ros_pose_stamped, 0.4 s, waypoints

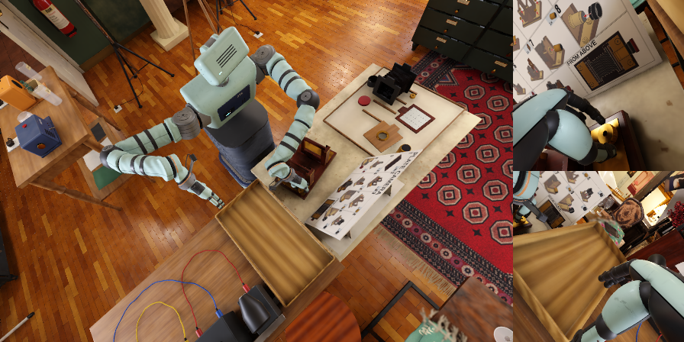R 458 -342 254, 0 0 -100, 99 17 0, 81, tips 13 -10 103, 18 89 104, 3 90 105. L 608 -40 45, 0 0 -100, -85 -53 0, 16, tips 9 -21 105, 16 -61 105, 6 -38 58. Base. Camera 872 -261 1037, -43 12 -89, 63 75 -20
right_pose: {position: {x: 0.4583, y: -0.3421, z: 0.2538}, orientation: {x: 0.643, y: 0.766, z: 0.000, w: 0.000}}
right_gripper: {position: 0.0806}
right_thumb: {thumb_x: 0.0126, thumb_y: -0.0103, thumb_z: 0.1033}
right_index: {index_x: 0.0178, index_y: 0.0890, index_z: 0.1043}
right_middle: {middle_x: 0.0034, middle_y: 0.0896, middle_z: 0.1053}
left_pose: {position: {x: 0.6083, y: -0.0395, z: 0.0450}, orientation: {x: 0.874, y: -0.487, z: -0.002, w: 0.001}}
left_gripper: {position: 0.0156}
left_thumb: {thumb_x: 0.0094, thumb_y: -0.0212, thumb_z: 0.1049}
left_index: {index_x: 0.0161, index_y: -0.0611, index_z: 0.1055}
left_middle: {middle_x: 0.0056, middle_y: -0.0377, middle_z: 0.0576}
base: {forward: 0.0000, left: 0.0000, turn_left: 0.000}

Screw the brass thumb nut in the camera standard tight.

right_pose: {position: {x: 0.4584, y: -0.3420, z: 0.2538}, orientation: {x: 0.643, y: 0.766, z: 0.000, w: 0.001}}
left_pose: {position: {x: 0.6083, y: -0.0396, z: 0.0450}, orientation: {x: 0.874, y: -0.487, z: -0.002, w: 0.002}}
left_gripper: {position: 0.0000}
left_thumb: {thumb_x: 0.0137, thumb_y: -0.0353, thumb_z: 0.1028}
left_index: {index_x: 0.0136, index_y: -0.0476, index_z: 0.1033}
left_middle: {middle_x: 0.0055, middle_y: -0.0377, middle_z: 0.0570}
base: {forward: 0.0000, left: -0.0002, turn_left: 0.000}
